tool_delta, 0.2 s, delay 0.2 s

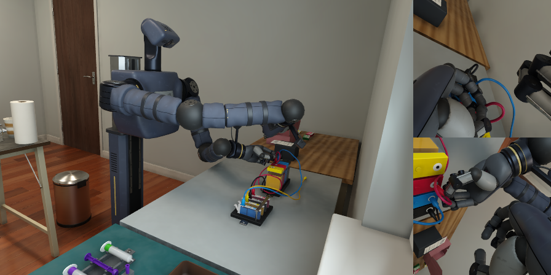R 295 230 1029, 52 23 83, -78 51 35, 6, tips 18 32 107, 18 63 108, 6 44 75, -10 40 66, -21 39 59. L 296 335 1018, 86 20 -47, -46 -9 -88, 0, tips 18 -41 106, 19 -55 111, 6 -35 96, -10 -43 56, -22 -42 51. Base. Camera 469, 1 25 97, 100 -6 0

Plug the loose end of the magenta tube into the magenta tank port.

R500500500500500500501t500500500i500500500m500500500r500500500l500500500 L496497501500502500500t500496498i501508494m500492477r500503509l501503508
